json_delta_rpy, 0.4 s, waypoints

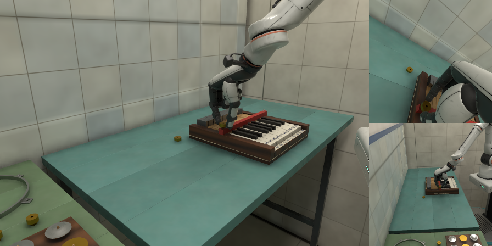R 561 -14 94, 1 -3 -100, 82 -57 3, 15, tips 20 39 177, 23 86 178, 9 64 98, -14 60 88, -31 57 80. Base. Camera 346 758 350, 39 -86 -31, -91 -41 -1

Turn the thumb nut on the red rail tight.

{"arm": {"position": {"x": -0.5, "y": 0.5, "z": 0.1}, "rotation": {"roll": 0.0, "pitch": -0.5, "yaw": 0.0}, "grip": 0.00, "thumb": {"thumb_x": -15.4, "thumb_y": 11.0, "thumb_z": 0.2}, "index": {"index_x": 15.9, "index_y": -10.2, "index_z": -0.3}, "middle": {"middle_x": 0.0, "middle_y": -0.1, "middle_z": -0.8}, "ring": {"ring_x": -0.1, "ring_y": 0.1, "ring_z": -0.4}, "little": {"little_x": 0.3, "little_y": 0.0, "little_z": 0.1}}, "base": {"forward": 0.1, "left": -0.5, "turn_left": 0.0}}
